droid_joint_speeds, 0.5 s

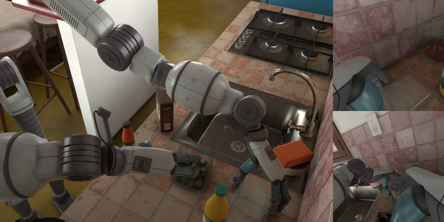R joints 48 9 -52 79 62 -44 35, 690 262 959, -28 72 -64, 93 37 1, 119, tips 22 -14 152, 30 130 153, 6 130 154. L joints 51 19 3 38 42 -54 -20, 880 419 806, 2 -33 -94, -100 -4 -1, 100, tips 21 3 153, 30 -118 155, 6 -117 154. Torso joints 569. Camera 1048 -80 1559, -54 50 -67, 68 73 0

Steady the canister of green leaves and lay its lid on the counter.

[0.00, 0.00, 0.00, 0.00, 0.00, 0.00, 0.00, 0.00, 0.000, 0.000, 0.000, 0.000, 0.000, 0.000, 0.000, 0.000, 0.000, -0.04, 0.02, -0.01, 0.21, -0.04, -0.13, 0.14, 0.00, -0.001, 0.022, -0.003, 0.000, -0.023, -0.005, 0.000, -0.023, 0.000, 0.000]
